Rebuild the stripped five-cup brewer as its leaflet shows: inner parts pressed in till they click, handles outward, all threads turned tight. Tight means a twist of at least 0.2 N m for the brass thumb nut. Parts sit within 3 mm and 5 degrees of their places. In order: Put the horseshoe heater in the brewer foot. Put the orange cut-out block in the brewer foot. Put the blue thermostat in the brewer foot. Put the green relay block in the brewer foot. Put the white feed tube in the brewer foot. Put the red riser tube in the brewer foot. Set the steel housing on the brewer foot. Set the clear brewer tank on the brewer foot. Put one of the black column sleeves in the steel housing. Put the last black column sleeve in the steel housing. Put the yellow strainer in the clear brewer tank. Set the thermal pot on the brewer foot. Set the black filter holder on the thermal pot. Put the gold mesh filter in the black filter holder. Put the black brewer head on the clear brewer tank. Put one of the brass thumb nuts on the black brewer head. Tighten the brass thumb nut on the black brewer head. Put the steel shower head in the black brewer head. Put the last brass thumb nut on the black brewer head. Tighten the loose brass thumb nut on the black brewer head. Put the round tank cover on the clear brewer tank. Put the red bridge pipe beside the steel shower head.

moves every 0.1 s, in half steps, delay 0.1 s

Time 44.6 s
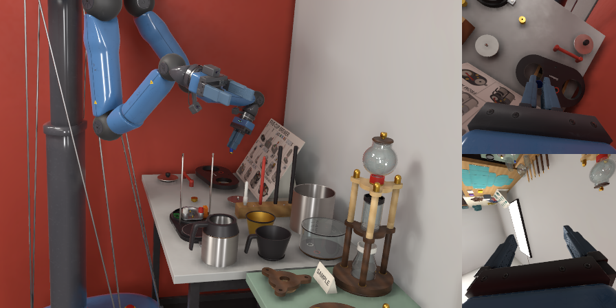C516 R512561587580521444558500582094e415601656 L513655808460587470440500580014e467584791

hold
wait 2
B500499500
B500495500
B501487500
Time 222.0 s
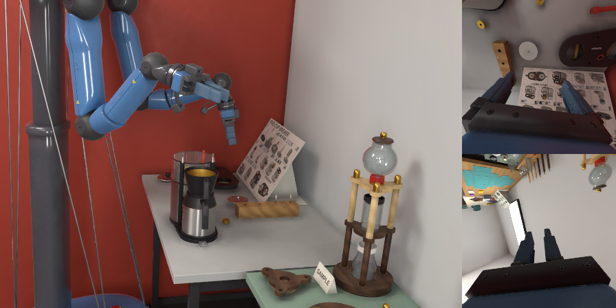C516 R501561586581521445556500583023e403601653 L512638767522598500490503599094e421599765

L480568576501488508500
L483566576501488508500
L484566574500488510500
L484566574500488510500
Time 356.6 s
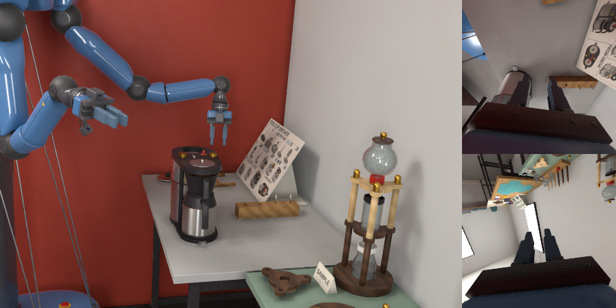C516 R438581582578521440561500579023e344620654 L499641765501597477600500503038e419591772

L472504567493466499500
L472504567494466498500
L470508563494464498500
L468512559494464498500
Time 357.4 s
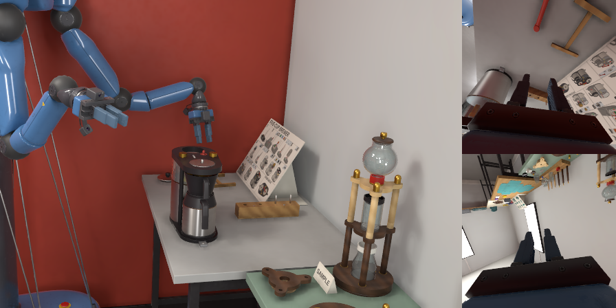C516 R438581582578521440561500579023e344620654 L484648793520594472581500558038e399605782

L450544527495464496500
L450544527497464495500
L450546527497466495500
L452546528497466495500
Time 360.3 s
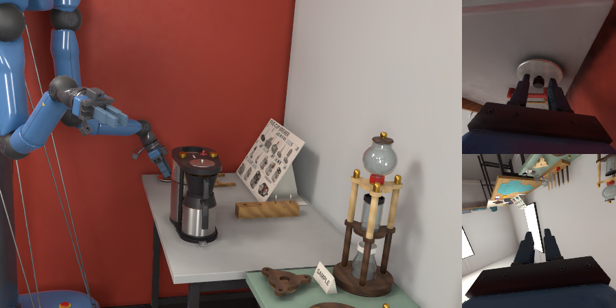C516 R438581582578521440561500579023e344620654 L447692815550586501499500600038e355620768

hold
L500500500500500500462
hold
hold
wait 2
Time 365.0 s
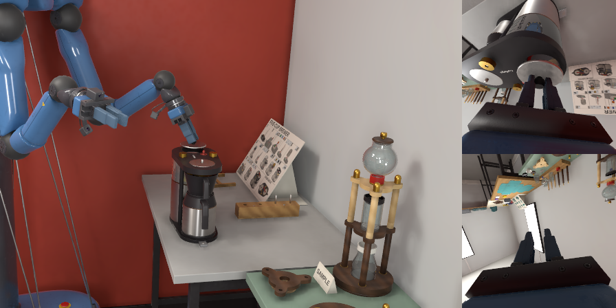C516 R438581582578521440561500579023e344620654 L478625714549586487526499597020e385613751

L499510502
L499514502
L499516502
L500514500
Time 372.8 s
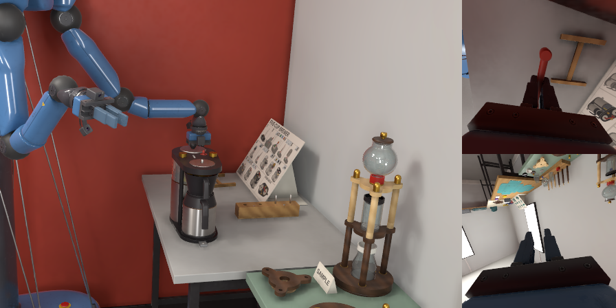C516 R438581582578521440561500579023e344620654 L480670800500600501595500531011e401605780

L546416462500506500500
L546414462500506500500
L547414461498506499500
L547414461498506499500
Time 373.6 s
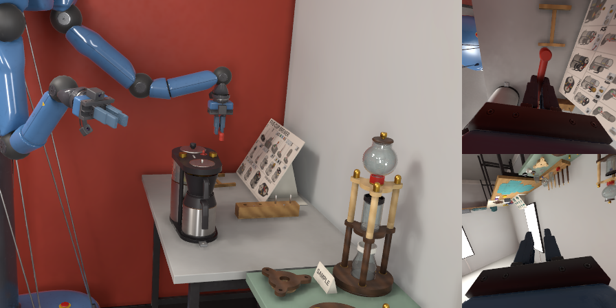C516 R438581582578521440561500579023e344620654 L500632783500600500597500522011e421589774

L520446437500508500500
L506466423500506500500
L492482411500506500500
L484494402500506500500
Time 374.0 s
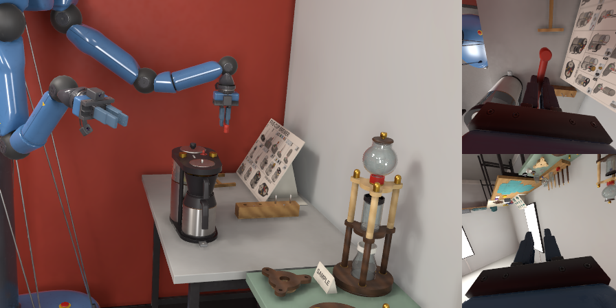C516 R438581582578521440561500579023e344620654 L503622768500600501599500517011e426582768

L480498400500506500500
L479500398500506500500
L477500397500506500500
L479498398500506500500
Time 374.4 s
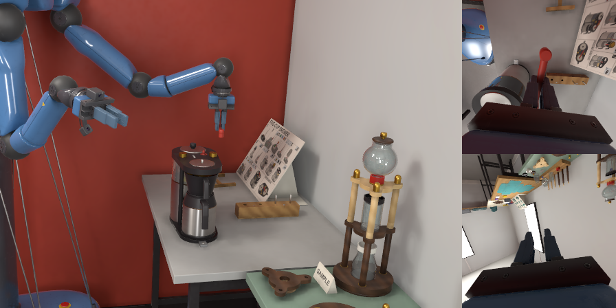C516 R438581582578521440561500579023e344620654 L499622746500600501599499513011e423585757

L479498398498506499500
L479500398497506500500
L479500398499506502500
L479498398500506500500
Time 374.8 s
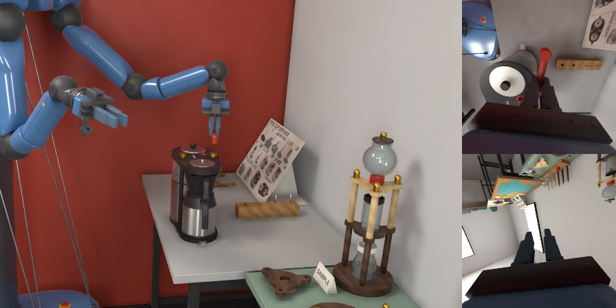C516 R438581582578521440561500579023e344620654 L495622726501600501600499509011e421586746

L479500398500506500500
L478502400500506500500
L479500404500506500500
L483502419498506499500
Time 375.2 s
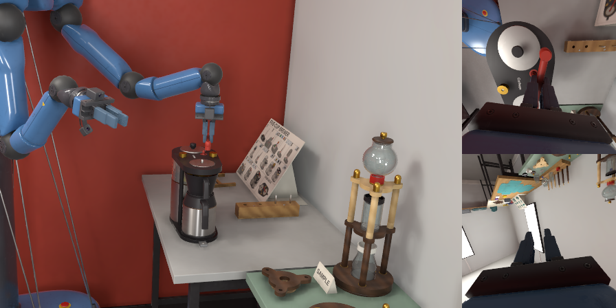C516 R438581582578521440561500579023e344620654 L490622701500600501600500503011e419582735

L488506442498504499500
L492508465
L497506482
L499504494
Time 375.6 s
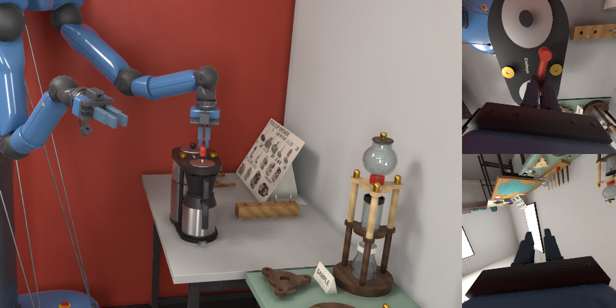C516 R438581582578521440561500579023e344620654 L487624689501600501600499501011e418579728

L500500500500502500500
hold
L500498500500500500500
hold
L500502500
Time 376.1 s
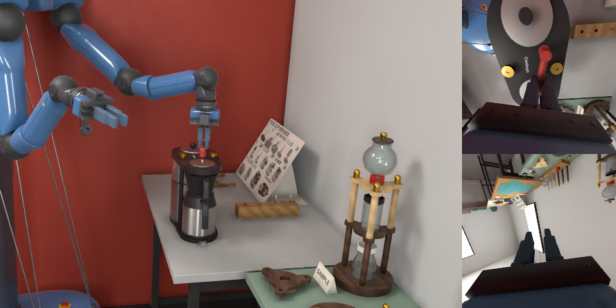C516 R438581582578521440561500579023e344620654 L487624689501600501600499500011e418578727

L499506502
L499510502
L500512500499502502500
L500514500
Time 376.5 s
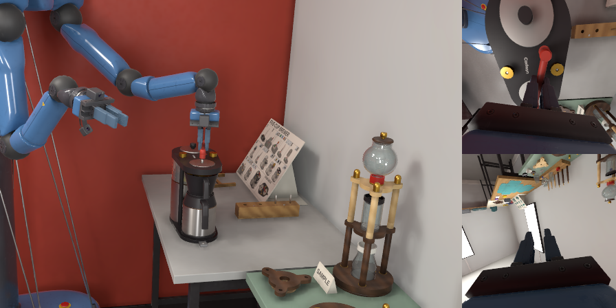C516 R438581582578521440561500579023e344620654 L487626689500600501600499500011e418579728

L500516500
L500516500
L499514502
L499510502
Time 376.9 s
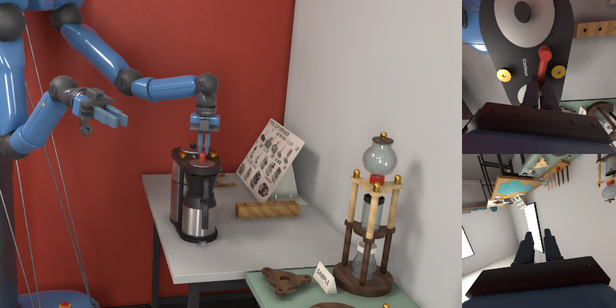C516 R438581582578521440561500579023e344620654 L487629689500600501600500500011e418579728

L500506500
hold
hold
hold
L500506500500500500510
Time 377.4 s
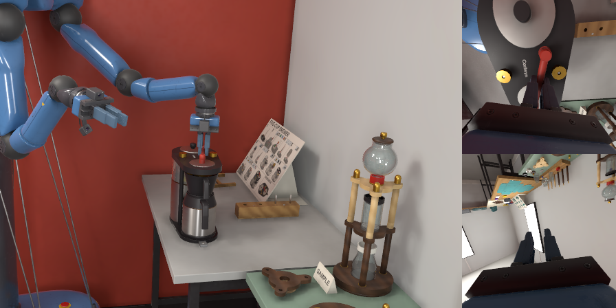C516 R438581582578521440561500579023e344620654 L487630689500600500600500499011e418579728

L500504500501500498508
hold
hold
hold
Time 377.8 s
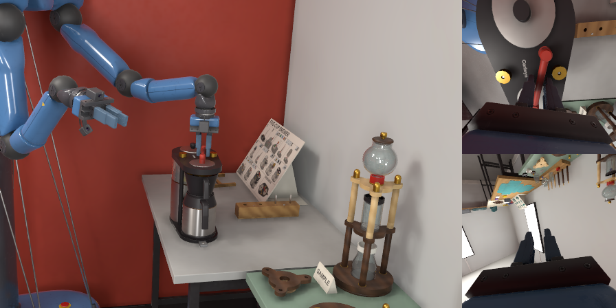C516 R438581582578521440561500579023e344620654 L487630689501600500600499499019e418580728

hold
hold
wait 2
L500492500
L500484500
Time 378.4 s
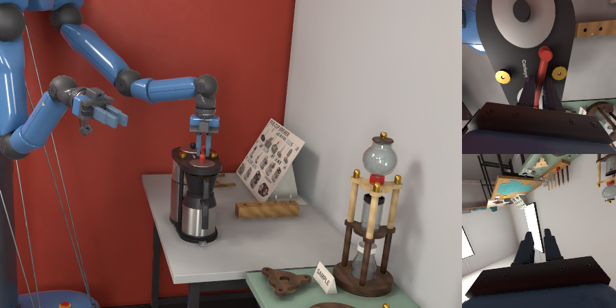C516 R438581582578521440561500579023e344620654 L487630689501600501600499499019e418580728

L500470500497500495500
L503456500495500491540
L503448500491500485540
L504442498488500480540
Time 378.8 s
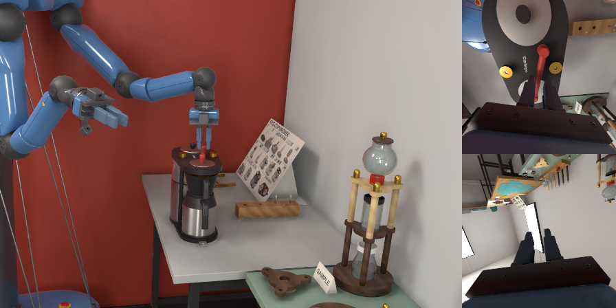C516 R438581582578521440561500579023e344620654 L488622688506600497600494499019e417581729

L504448498488500480540
L504456498491500482540
L504470498493500487540
L503480497495500491500
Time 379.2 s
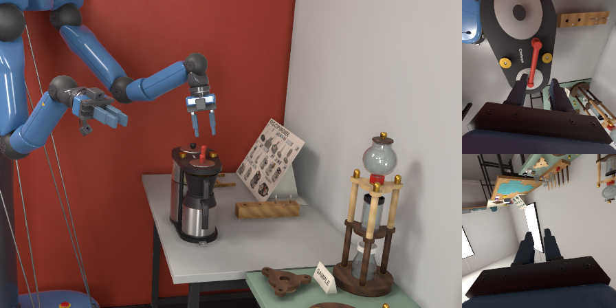C516 R438581582578521440561500579023e344620654 L488613688519598490598481500045e414586731

L501490498
hold
hold
hold
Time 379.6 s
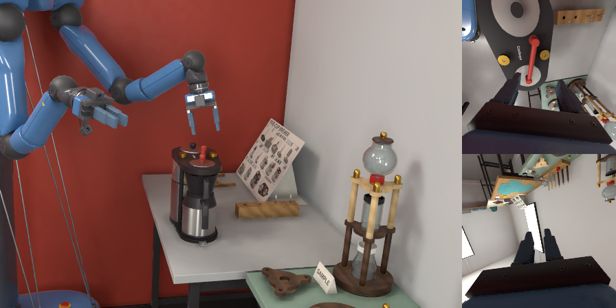C516 R438581582578521440561500579023e344620654 L489610688523597488597477501071e413587731

hold
hold
hold
hold
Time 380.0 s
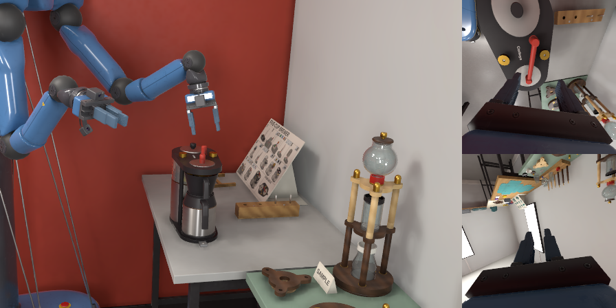C516 R438581582578521440561500579023e344620654 L489610688523597488597477501071e413587731

hold
hold
hold
hold
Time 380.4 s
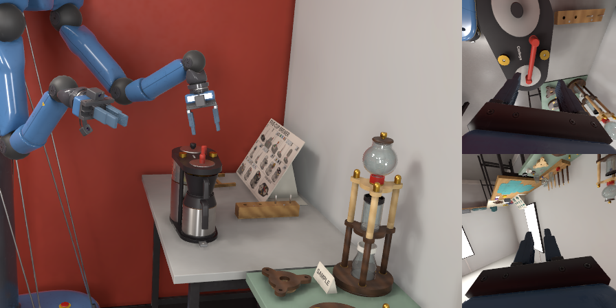C516 R438581582578521440561500579023e344620654 L489610688523597488597477501071e413587731

done
